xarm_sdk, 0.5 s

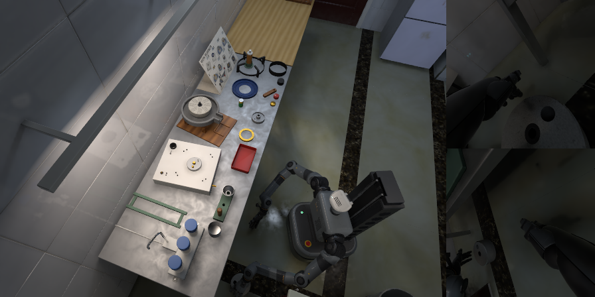R 489 -23 189, 4 99 -10, 46 -11 -88, 28, tips 58 103 74, 33 142 97, 6 153 102, -22 144 97. L 662 377 78, 2 4 -100, -55 -84 -4, 0, tips 58 -103 74, 28 -101 125, 6 -110 124, -18 -103 121. Base. Camera 785 548 2293, -2 -53 -85, -100 3 0
right.set_servo_cartesian([488.8, -23.1, 189.4, -96.7, -27.4, 1.0])
right.set_gripper_position(248)
right.move_thumb(58.1, 103.0, 73.8)
right.move_index(33.3, 142.4, 96.5)
right.move_middle(5.6, 152.7, 101.7)
right.move_ring(-21.9, 144.3, 96.6)
left.set_servo_cartesian([661.8, 377.1, 77.6, -177.5, 0.3, -33.1])
left.set_gripper_position(0)
left.move_thumb(57.7, -103.0, 74.0)
left.move_index(28.5, -100.6, 125.3)
left.move_middle(5.6, -110.3, 124.0)
left.move_ring(-17.7, -103.3, 120.9)
base.move(0.0, 0.0, 0.0)

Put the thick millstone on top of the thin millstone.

right.set_servo_cartesian([488.8, -23.2, 189.6, -96.7, -27.5, 1.0])
right.set_gripper_position(246)
right.move_thumb(58.2, 103.0, 73.8)
right.move_index(33.6, 142.4, 96.5)
right.move_ring(-21.6, 143.7, 97.1)
left.set_servo_cartesian([669.7, 369.3, 35.5, -177.1, 0.1, -30.3])
left.set_gripper_position(1)
left.move_thumb(57.6, -103.1, 74.1)
left.move_index(28.6, -105.9, 122.9)
left.move_middle(5.6, -110.1, 124.0)
left.move_ring(-17.9, -103.5, 121.1)
